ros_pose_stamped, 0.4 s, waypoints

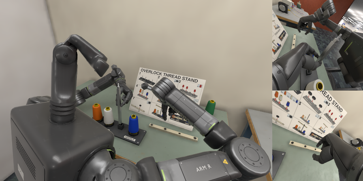R 512 -121 887, 0 0 -100, 100 0 0, 17, tips 15 24 124, 15 69 125, 7 43 74, -10 40 66, -21 39 59. L 406 103 912, -84 -27 -47, -30 95 0, 2, tips 15 -35 124, 16 -58 126, 7 -45 63, -10 -42 56, -22 -42 51. Base. Camera -30 -364 1333, 68 56 -47, 64 -77 1
right_pose: {position: {x: 0.5119, y: -0.1211, z: 0.8874}, orientation: {x: 0.709, y: 0.706, z: 0.002, w: 0.001}}
right_gripper: {position: 0.0171}
right_thumb: {thumb_x: 0.0149, thumb_y: 0.0241, thumb_z: 0.1239}
right_index: {index_x: 0.0153, index_y: 0.0695, index_z: 0.1250}
right_middle: {middle_x: 0.0066, middle_y: 0.0431, middle_z: 0.0736}
right_ring: {ring_x: -0.0097, ring_y: 0.0401, ring_z: 0.0659}
right_little: {little_x: -0.0212, little_y: 0.0393, little_z: 0.0591}
left_pose: {position: {x: 0.4056, y: 0.1032, z: 0.9124}, orientation: {x: 0.130, y: -0.849, z: 0.080, w: 0.506}}
left_gripper: {position: 0.0018}
left_thumb: {thumb_x: 0.0154, thumb_y: -0.0350, thumb_z: 0.1241}
left_index: {index_x: 0.0157, index_y: -0.0583, index_z: 0.1257}
left_middle: {middle_x: 0.0067, middle_y: -0.0454, middle_z: 0.0628}
left_ring: {ring_x: -0.0097, ring_y: -0.0425, ring_z: 0.0557}
left_little: {little_x: -0.0219, little_y: -0.0417, little_z: 0.0505}
base: {forward: 0.0000, left: 0.0000, turn_left: 0.000}

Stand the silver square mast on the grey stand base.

right_pose: {position: {x: 0.5124, y: -0.1208, z: 0.8873}, orientation: {x: 0.709, y: 0.706, z: 0.002, w: 0.000}}
right_gripper: {position: 0.0174}
right_thumb: {thumb_x: 0.0146, thumb_y: 0.0245, thumb_z: 0.1236}
right_index: {index_x: 0.0160, index_y: 0.0686, index_z: 0.1256}
right_middle: {middle_x: 0.0065, middle_y: 0.0431, middle_z: 0.0732}
right_ring: {ring_x: -0.0098, ring_y: 0.0401, ring_z: 0.0658}
right_little: {little_x: -0.0218, little_y: 0.0402, little_z: 0.0583}
left_pose: {position: {x: 0.4056, y: 0.1032, z: 0.9024}, orientation: {x: 0.130, y: -0.849, z: 0.079, w: 0.507}}
left_gripper: {position: 0.0000}
left_thumb: {thumb_x: 0.0172, thumb_y: -0.0527, thumb_z: 0.1181}
left_index: {index_x: 0.0188, index_y: -0.0411, index_z: 0.1194}
left_middle: {middle_x: 0.0066, middle_y: -0.0455, middle_z: 0.0629}
left_ring: {ring_x: -0.0097, ring_y: -0.0418, ring_z: 0.0565}
left_little: {little_x: -0.0215, little_y: -0.0417, little_z: 0.0505}
base: {forward: -0.0001, left: -0.0001, turn_left: 0.000}
